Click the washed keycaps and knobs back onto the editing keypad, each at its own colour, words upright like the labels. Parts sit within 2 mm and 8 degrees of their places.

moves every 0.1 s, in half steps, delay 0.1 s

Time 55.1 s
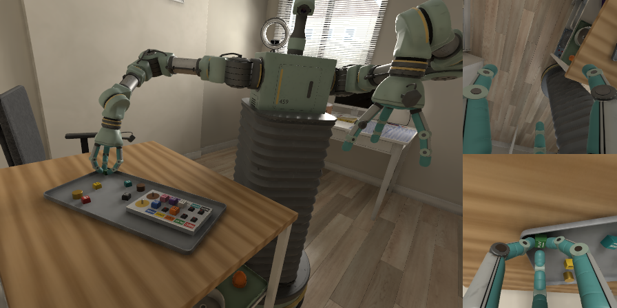C521 R399598441487597480548488413016t500483647i515510646m489506644e420508515 L588535377500600500401500483142t500582647i571459647m429459647e642485423

Rm502499500
hold
R504494500500498500500
R522472487500486500500
R547448469500470500500
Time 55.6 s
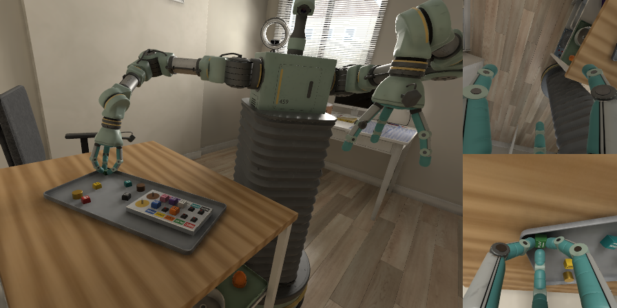C521 R399597441488597480550488414014t500483646i515510647m491506644e420508515 L588535377500600500401500483142t500582647i571459647m429459647e642485423

R583430444500448500500
R610430425500430500500i496494497
R628450413500418500500e484492432
R634474406500412500500e484506412
R634490404500412500500
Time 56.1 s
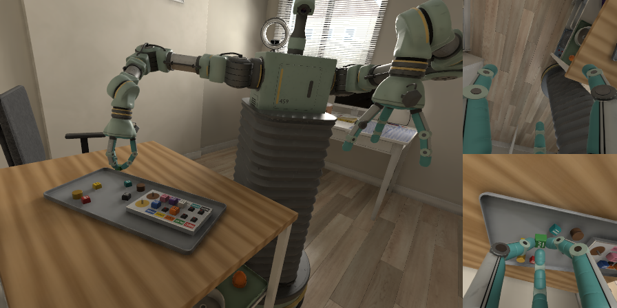C521 R423585424499597476586488451014t500483647i515510646m491506644e417504504 L588535377500600500401500483142t500582647i571459647m429459647e642484423

R634500406500412500500
R636498408500412498500
R636496410498412498500
R636496410498412498500
R634496410498412500500
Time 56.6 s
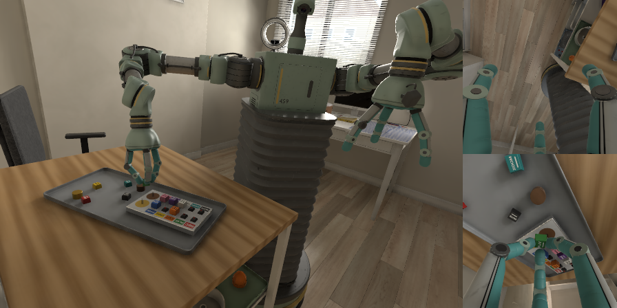C521 R453585403515597481598488517014t500483647i515510646m491506644e417508476 L588535377500600500401500483142t500582647i571459647m429459647e642485423

R632496410500412500500
R628498415500416500500
R606502429498430500500
R579508448498448500500i497493498
R543510473498472500500
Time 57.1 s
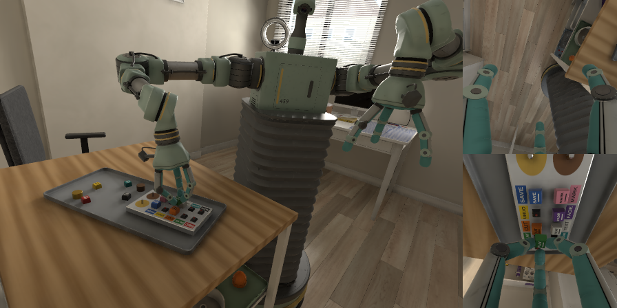C521 R479586385523597493572488568014t500483647i515509646m491506644e427513447 L588536377500600500401500483142t500582647i571459647m429459647e642485423

R520508491500488500500
R504504502
hold
hold
hold
